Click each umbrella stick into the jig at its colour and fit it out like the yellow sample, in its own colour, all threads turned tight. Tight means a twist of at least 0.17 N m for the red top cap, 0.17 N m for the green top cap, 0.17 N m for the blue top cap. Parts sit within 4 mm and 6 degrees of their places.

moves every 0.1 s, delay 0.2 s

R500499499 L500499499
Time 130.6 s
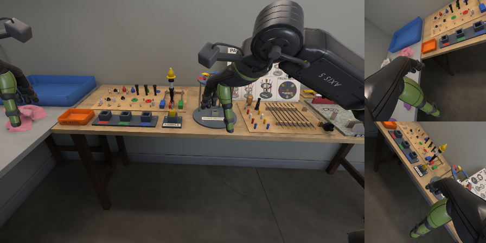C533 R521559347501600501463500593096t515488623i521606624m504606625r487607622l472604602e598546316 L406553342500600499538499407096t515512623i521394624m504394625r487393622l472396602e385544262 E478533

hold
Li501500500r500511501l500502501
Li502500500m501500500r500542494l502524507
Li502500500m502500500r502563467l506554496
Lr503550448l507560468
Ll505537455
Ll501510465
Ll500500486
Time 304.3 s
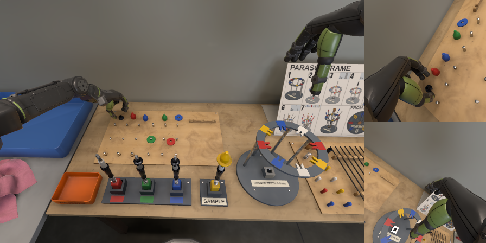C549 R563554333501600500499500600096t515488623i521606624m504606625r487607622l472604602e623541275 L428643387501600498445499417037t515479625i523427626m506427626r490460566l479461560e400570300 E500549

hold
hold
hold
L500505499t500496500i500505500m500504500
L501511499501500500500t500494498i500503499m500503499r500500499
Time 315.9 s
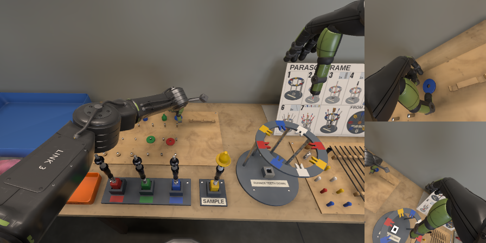C549 R563554332501600500499500600096t515488623i521606624m504606625r487607622l472604602e622541275 L493654393500600500516500401029t516484607i516422607m506457574r490460566l479460560e452577312 E500549

hold
hold
hold
L498499499
hold
hold
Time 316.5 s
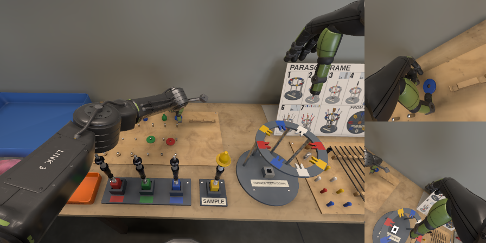C549 R563554332501600500499500600096t515488623i521606624m504606625r487607622l472604602e622541275 L493654393500600500516500401029t516484607i516422607m506457574r490460566l479460560e453577312 E500549

hold
L499501498
L498503497e500508498
L498505497t500497500i500503500m500500499r500500499l500500499e501510497
L498506498t500499500i500500501m500499500r500500501l500501500e504509497
L499506499t500497500i500502500m500500499r500500499e507508496
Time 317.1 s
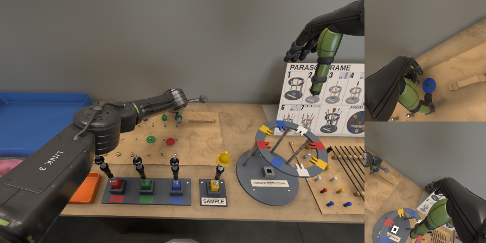C549 R563554332501600500499500600096t515488623i521606624m504606625r487607622l472604602e622541275 L493655393500600500516500401029t516484607i516422607m506457574r490460566l479460560e452579312 E500549

L499506498t501496500i501505500m500500501r500500501e507509497
L499504498t500495500e505506497
L499503498i501505500e503505498
Li500505500e502503499
Li500505500
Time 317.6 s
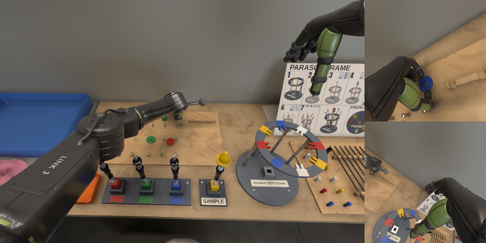C549 R563554332501600500499500600096t515488623i521606624m504606625r487607622l472604602e622541275 L493659393499600500516500401021t517478607i517428608m506457574r490460566l478461560e454583310 E500549

Lt499502499i500501499m500500499r500500499
Lt499499498i500503498m500500497r500500497l501499498
L499496498t499499499
L499483497500502500500t500496499i501505499m500500497r500500497l501500497e489497502
L498468497500504500500m500500497r500500497l500500498
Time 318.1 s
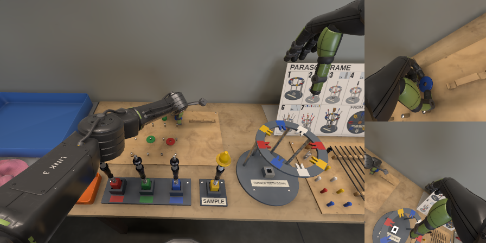C549 R563554332501600500499500600096t515488623i521606624m504606625r487607622l472604602e622541275 L493658393499600500516500401020t517478606i517430607m506456573r490460565l479461558e454583310 E500549

L498457493501507500500t500495499i501506499m500500497r500500497l500500498
L499452486500510500500m500500497r500500497l500499498
L500451479500513500500m500500497r500500497l501499498
L500455474500515500500m500500497l501499498
L500459469499517500500t500494498i501507497m500500497r500499497l500499498e466477500
